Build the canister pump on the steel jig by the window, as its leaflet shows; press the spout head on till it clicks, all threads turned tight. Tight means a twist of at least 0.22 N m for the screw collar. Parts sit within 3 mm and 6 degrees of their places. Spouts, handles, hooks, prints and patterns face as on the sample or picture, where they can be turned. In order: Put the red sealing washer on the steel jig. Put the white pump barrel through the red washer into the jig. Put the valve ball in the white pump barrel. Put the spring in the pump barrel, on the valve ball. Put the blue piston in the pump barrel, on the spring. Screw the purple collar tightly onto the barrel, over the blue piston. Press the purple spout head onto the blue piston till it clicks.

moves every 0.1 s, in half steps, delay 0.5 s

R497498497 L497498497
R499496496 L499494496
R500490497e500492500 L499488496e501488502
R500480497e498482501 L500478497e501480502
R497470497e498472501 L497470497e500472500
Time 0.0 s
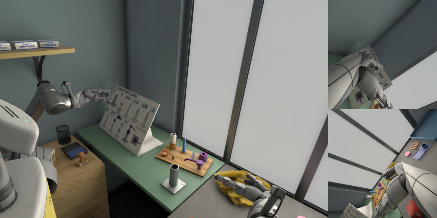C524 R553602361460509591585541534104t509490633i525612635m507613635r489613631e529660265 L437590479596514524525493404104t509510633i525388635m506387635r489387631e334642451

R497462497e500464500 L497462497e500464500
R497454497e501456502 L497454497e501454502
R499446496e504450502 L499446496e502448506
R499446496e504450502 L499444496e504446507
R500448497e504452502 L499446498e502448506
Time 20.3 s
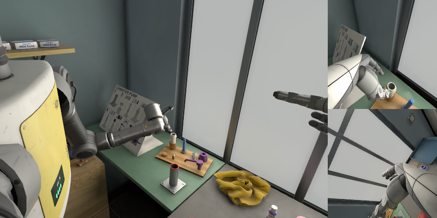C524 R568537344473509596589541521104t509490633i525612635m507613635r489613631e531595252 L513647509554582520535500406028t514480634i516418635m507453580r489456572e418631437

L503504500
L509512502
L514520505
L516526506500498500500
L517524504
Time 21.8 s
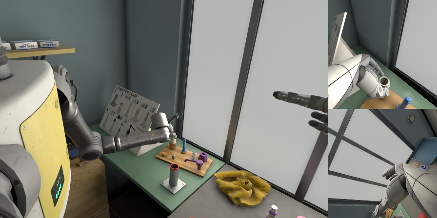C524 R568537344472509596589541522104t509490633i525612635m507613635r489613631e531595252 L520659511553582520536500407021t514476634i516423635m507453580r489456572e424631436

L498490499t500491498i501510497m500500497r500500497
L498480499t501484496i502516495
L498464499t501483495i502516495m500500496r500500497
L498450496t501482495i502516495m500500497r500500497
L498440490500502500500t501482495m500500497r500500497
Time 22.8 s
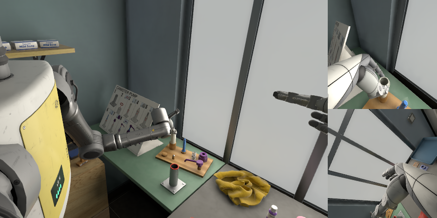C524 R568537344472509596589541522104t509490633i525612635m507613635r489613631e531595252 L520649511554582520535500406013t515471634i516430635m507453576r489456567e425630438

L494460397498538499500t501483496m500500497r500499498e459498499
L494464397497540500500t501483495m500499497r500499498e463496500
L494466397499540502500t501483495r500499499e468494504
L496468395500540500500t501483495e472494505
L496472395498540499500t501483495e476494506
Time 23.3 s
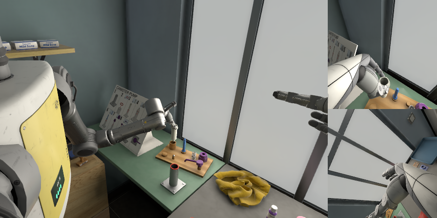C524 R568537344472509596589541522104t509490633i525612635m507613635r489613631e531595252 L519634493557582507511501401013t515471634i517430635m507453571r489455562e415629440

L496476395497540500500t501483496e479494506
L496488398498538499500t501483496e483496501
L496502407498532499500t501483495e484500494
L496514428497522500500t501482495
L497522452497512500500t501482495
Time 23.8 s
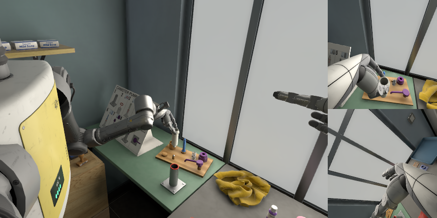C524 R568537344472509596589541522104t509490633i525612635m507613635r489613631e531595252 L518625462555582485473501404014t515471634i517430635m507452568r489454560e406628440

L498524469t501483495
L498522477t501483495
L498514485t501483495
L498508490t501483495
L498504496t501483496
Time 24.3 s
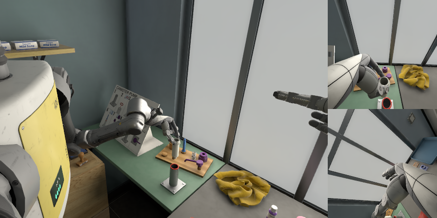C524 R568537344472509596589541522104t509490633i525612635m507613635r489613631e531595252 L517627444551582474455500411014t515471634i517430635m507452568r489454560e402629437

Lt501483496
Lt501483495
Lt501483495
Lt501483495
L497500497t501483495
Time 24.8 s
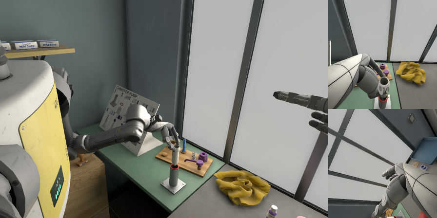C524 R568537344472509596589541522104t509490633i525612635m507613635r489613631e531595252 L517631440551582473454500411014t515471634i517430635m507452568r489454560e401631434

L497506497t501483495
L496512499t501483495
L496516499t501483495
L496518499t501483496
L498516499t501483496
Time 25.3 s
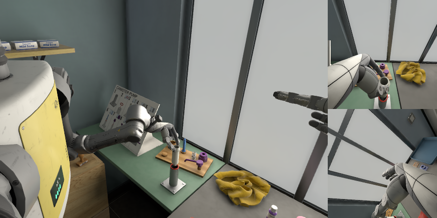C524 R568537344472509596589541522104t509490633i525612635m507613635r489613631e531595252 L517631440551582473454499411014t515471634i517430635m507452568r489454560e400631434

L498510499t501483496
L498506499t501483495
L499504502t501483495
L499504502t501483495
L499504502t501483495
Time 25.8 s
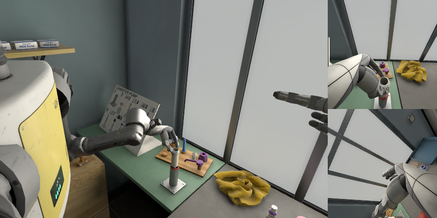C524 R568537344472509596589541522104t509490633i525612635m507613635r489613631e531595252 L517636440551582473454499411014t515471634i517430635m507452568r489454560e398632431

L498504499t501483495
L498506499t501483495
L498506499t501483495
L498504499t501483495
Lt501483495
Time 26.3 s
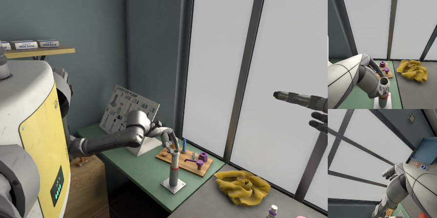C524 R568537344472509596589541522104t509490633i525612635m507613635r489613631e531595252 L517637441551582473454499411014t515471634i517430635m507452568r489454560e398632431

Lt501483496
Lt501483496
Lt501483495
L497504500t501483495
L497514500t501483495
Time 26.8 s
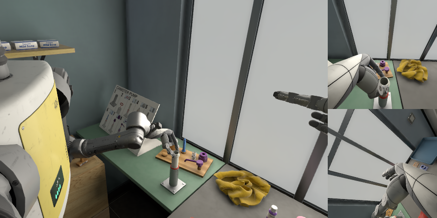C524 R568537344472509596589541522104t509490633i525612635m507613635r489613631e531595252 L517639441551582473454499411014t515471634i517430635m507452568r489454560e397632430

L497528497t501483495e492502493
L497538497t501483495
L498544499t500483495
L498546499t500483495
L497538500t500483495
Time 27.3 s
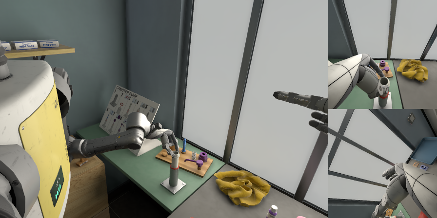C524 R568537344472509596589541522104t509490633i525612635m507613635r489613631e531595252 L517641441551582473454499411014t515471634i517430635m507452568r489454560e397632429

L497528500t500487497i501513497
L498518499t500496499i500504499
L498510499t500501500i501500500
Li501500500
L497500500t500501500i500499500
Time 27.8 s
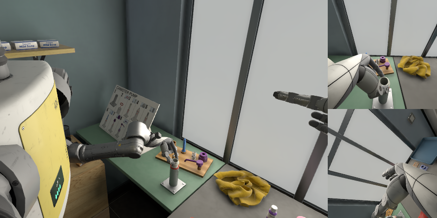C524 R568537344472509596589541522104t509490633i525612635m507613635r489613631e531595252 L517652441551582473454499411014t515471634i517430635m507452568r489454560e394634425

hold
Lt500503500i500497500
Lt499507500i500492500m500501504r500501503
Lt499508500i500491500m500501507r500502506
Lt499504500i499494500m500502508r500502508
